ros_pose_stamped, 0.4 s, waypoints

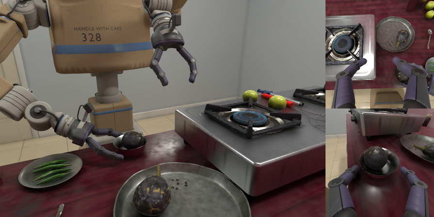R 484 -67 20, 38 83 -40, 92 -40 4, 99, tips 0 -58 146, 0 58 147. L 543 82 214, 57 -1 -82, 0 -100 1, 62, tips 0 39 146, 0 -39 146. Camera 1053 -196 344, -85 39 -34, 42 91 -1
right_pose: {position: {x: 0.4842, y: -0.0674, z: 0.0196}, orientation: {x: -0.695, y: -0.468, z: -0.467, w: 0.283}}
right_gripper: {position: 0.0988}
right_thumb: {thumb_x: 0.0000, thumb_y: -0.0578, thumb_z: 0.1462}
right_index: {index_x: 0.0000, index_y: 0.0576, index_z: 0.1471}
left_pose: {position: {x: 0.5430, y: 0.0819, z: 0.2142}, orientation: {x: 0.954, y: 0.000, z: 0.300, w: 0.004}}
left_gripper: {position: 0.0620}
left_thumb: {thumb_x: 0.0000, thumb_y: 0.0394, thumb_z: 0.1460}
left_index: {index_x: 0.0000, index_y: -0.0392, index_z: 0.1465}

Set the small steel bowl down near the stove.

right_pose: {position: {x: 0.4694, y: -0.1001, z: 0.0473}, orientation: {x: -0.695, y: -0.468, z: -0.467, w: 0.284}}
right_gripper: {position: 0.0989}
right_thumb: {thumb_x: 0.0000, thumb_y: -0.0581, thumb_z: 0.1461}
right_index: {index_x: 0.0000, index_y: 0.0578, index_z: 0.1470}
left_pose: {position: {x: 0.5428, y: 0.0818, z: 0.2143}, orientation: {x: 0.954, y: 0.000, z: 0.300, w: 0.003}}
left_gripper: {position: 0.0619}
left_thumb: {thumb_x: 0.0000, thumb_y: 0.0399, thumb_z: 0.1459}
left_index: {index_x: 0.0000, index_y: -0.0398, index_z: 0.1463}
